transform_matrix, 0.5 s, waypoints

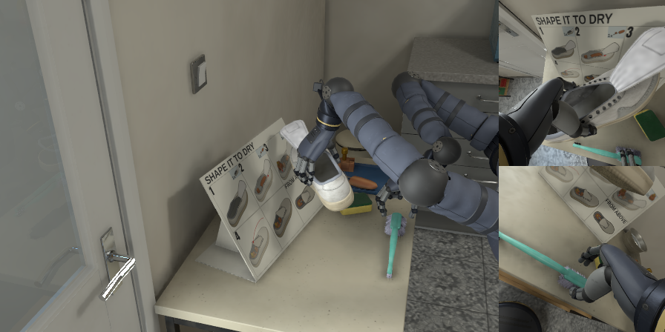R 367 -55 66, 0 0 -100, 99 -10 0, 58, tips 15 10 124, 24 83 126, 6 83 125, -10 40 66, -21 39 59. L 576 32 237, -29 -28 -91, -84 -38 39, 78, tips 17 -2 124, 21 -96 127, 4 -93 125, -12 -93 122, -28 -94 107. Camera 485 1271 905, 19 -86 -47, -98 -20 -4
right matrix: 0.101 0.995 -0.002 0.367 0.995 -0.101 -0.001 -0.055 -0.001 -0.002 -1.000 0.066; gripper: 0.058; thumb: 0.015 0.010 0.124; index: 0.024 0.083 0.126; middle: 0.006 0.083 0.125; ring: -0.010 0.040 0.066; little: -0.021 0.039 0.059
left matrix: 0.459 -0.838 -0.294 0.576 -0.880 -0.383 -0.280 0.032 0.122 0.387 -0.914 0.237; gripper: 0.078; thumb: 0.017 -0.002 0.124; index: 0.021 -0.096 0.127; middle: 0.004 -0.093 0.125; ring: -0.012 -0.093 0.122; little: -0.028 -0.094 0.107

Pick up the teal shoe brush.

right matrix: 0.093 0.996 0.000 0.365 0.996 -0.093 0.000 -0.055 0.000 0.000 -1.000 0.034; gripper: 0.057; ring: -0.010 0.040 0.067
left matrix: 0.453 -0.841 -0.294 0.576 -0.883 -0.379 -0.278 0.031 0.122 0.386 -0.914 0.238; gripper: 0.063; thumb: 0.014 -0.045 0.117; index: 0.020 -0.085 0.129; middle: 0.005 -0.080 0.124; ring: -0.012 -0.091 0.122; little: -0.028 -0.093 0.108
